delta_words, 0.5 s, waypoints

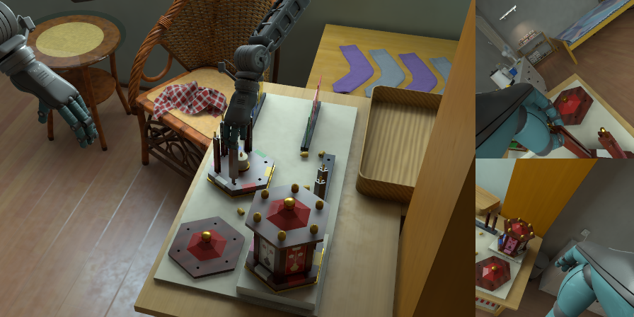R -331 678 820, 0 100 -1, 90 0 -43, 96, tips 15 -12 123, 21 106 124, 4 106 125, -13 107 122. L -16 970 1103, -3 99 -10, 27 11 96, 5, tips 16 -37 123, 24 -58 125, 6 -56 125, -10 -43 56. Base. Camera 1165, 0 68 73, 100 1 0

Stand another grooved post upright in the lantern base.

R right 0t500500500 L right 2 down 1 near 2 tipaway 2 cw 1 tipright 1 close 5t500486495i498508497m500507496r500499500 B500500500
